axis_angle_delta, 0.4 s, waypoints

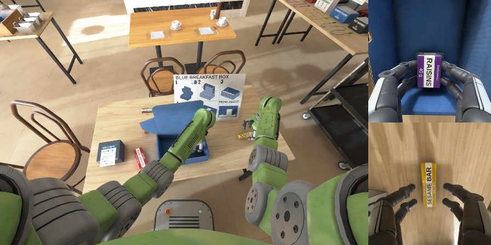R 540 -398 47, 0 0 -100, -98 -21 0, 56, tips 18 -36 147, 18 36 146, -18 36 146, -18 -36 146. L 457 -55 55, -2 14 -99, 99 17 0, 42, tips 18 28 146, 18 -30 146, -18 -30 146, -18 28 146. Base. Head 0 57. Camera 105 -2 828, 54 0 -84, 0 -100 0

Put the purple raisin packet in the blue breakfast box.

right position: 0.0 0.0 0.0; gripper: 5.6; thumb: 0.0 0.0 0.0; index: 0.0 0.0 0.0; middle: 0.0 0.0 0.0; ring: 0.0 0.0 0.0
left position: 0.0 0.0 -1.7; rotation: -0.62 -0.78 0.01 0.3; gripper: 2.8; thumb: 0.0 -0.2 -0.1; index: 0.0 0.3 0.0; middle: 0.0 0.2 -0.1; ring: 0.0 -0.2 -0.1
base: 0.0 0.0 0.0
head: -0.1 -0.1
